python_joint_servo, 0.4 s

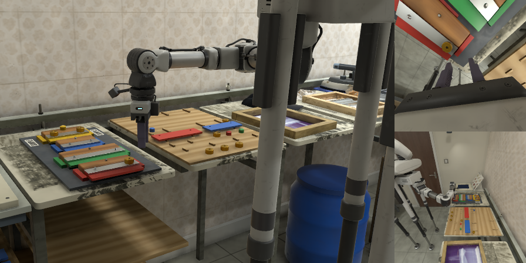R joints 34 84 -92 127 84 -92 40, 573 190 90, -1 0 -100, 79 -61 0, 39. Torso joints 666. Base. Camera -467 753 478, 78 -56 -29, -58 -82 3
arm.servo_j([0.596, 1.462, -1.614, 2.212, 1.464, -1.601, 0.705])
arm.gripper.move(0.039)
torso.move(0.666)
base.move(0.000, 0.000, 0.000)

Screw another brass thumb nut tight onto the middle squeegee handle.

arm.servo_j([0.881, 1.501, -1.639, 2.333, 1.469, -1.572, 0.251])
